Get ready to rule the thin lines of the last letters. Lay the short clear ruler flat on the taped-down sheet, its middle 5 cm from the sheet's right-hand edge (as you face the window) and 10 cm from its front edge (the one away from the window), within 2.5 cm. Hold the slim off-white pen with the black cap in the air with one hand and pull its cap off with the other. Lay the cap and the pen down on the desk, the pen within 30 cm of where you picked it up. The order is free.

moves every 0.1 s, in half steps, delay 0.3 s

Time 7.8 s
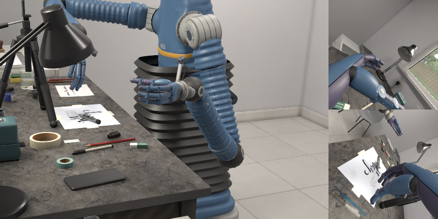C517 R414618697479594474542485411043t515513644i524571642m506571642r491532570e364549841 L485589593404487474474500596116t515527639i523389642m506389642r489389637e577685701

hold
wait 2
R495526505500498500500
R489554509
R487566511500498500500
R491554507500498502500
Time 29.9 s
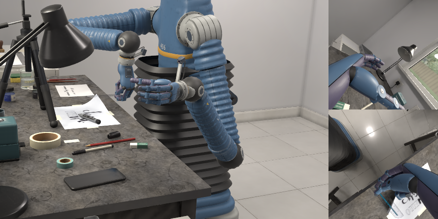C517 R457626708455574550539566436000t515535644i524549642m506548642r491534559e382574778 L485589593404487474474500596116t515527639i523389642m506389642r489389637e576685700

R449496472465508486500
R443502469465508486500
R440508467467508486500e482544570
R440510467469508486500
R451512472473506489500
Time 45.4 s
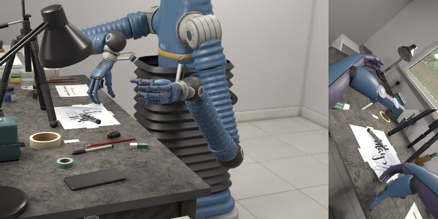C517 R445630709509599511434514426070t515499643i524584642m506585643r491531570e372596811 L485589593404487474474500596116t515527639i523389642m506389642r489389637e576685700

hold
hold
hold
R485496492495490505500t500502500i500498500m500498499
R468496482491480511500t500505501i500495500m500494500
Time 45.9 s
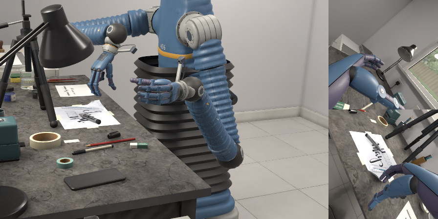C517 R445623710509599511434514426070t515499643i524584642m506584643r491531570e370584810 L485589593404487474474500596116t515527639i523389642m506389642r489389637e576685700

R457496475488474515500t500508501i500492500m500491500
R453498470486472516500t500510501i500490500m500489500
R451498470486470518500t500511501i500489500m500489500e490486535
R451498470486470516500t500512501i500489500m500489500e490488537
R451496470486470516500t500505500i500495500m500495500e489490539
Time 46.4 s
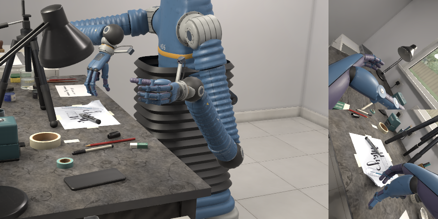C517 R439623706501600506443506418060t515504643i524579642m506579642r491531570e369582813 L485589593404487474474500596116t515527639i523389642m506389642r489389637e576685700

R449498470484468518500t500505500i500495500m500496500
R449498470484468518500i500498499m500498499
R453504472486472516500t500507501i500496499m500496499r500501497
R470516482491482511500t500501500i500501500m500499500r500501500
R489530495496492504500t500499500i500500501r500500501e501520512
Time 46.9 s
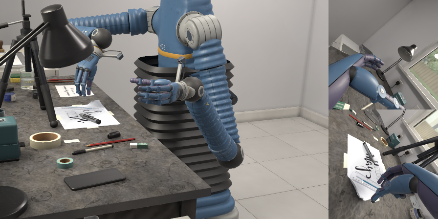C517 R425623697485599492468488406034t515517644i524567642m506566642r491531570e366579823 L485589593404487474474500596116t515527639i523389642m506389642r489389637e576685700

R498534500
R500530502m500501500
R502522502
R502514504
hold
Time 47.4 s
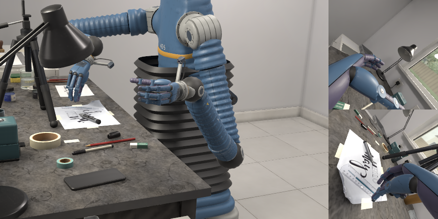C517 R418629692479596484484480403030t515519645i524565642m506563642r491531571e366583828 L485589593404487474474500596116t515527639i523389642m506389642r489389637e576685700

hold
hold
hold
R498498498
R495498493
R493498491
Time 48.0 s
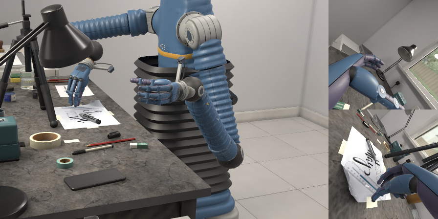C517 R418633692479596483483480403030t515519645i524564642m506564642r491531571e367586829 L485589593404487474474500596116t515527639i523389642m506389642r489389637e576685700

R493498489t499501500
R491498489t499502500
R491498487
R491496487t500502500
R491496489
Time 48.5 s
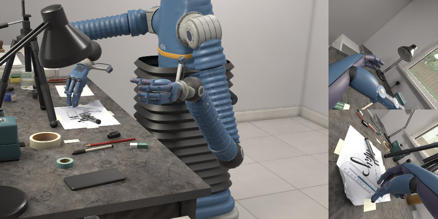C517 R416633690479596484483480403032t515518644i524564642m506564642r491531571e367585827 L485589593404487474474500596116t515527639i523389642m506389642r489389637e576685700

R493498491
R495498493t501500500e501496494
R496496496
hold
hold
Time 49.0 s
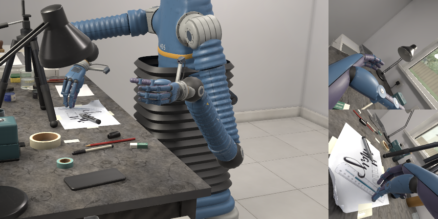C517 R414633687479596484483480403030t514520644i524564642m506564642r491531571e367585826 L485589593404487474474500596116t515527639i523389642m506389642r489389637e576685700

Rt500499500
hold
Lr500502500
Lr499525500
Rt499499500 Lr500561483
Li501500500r501572452
Lr502551437
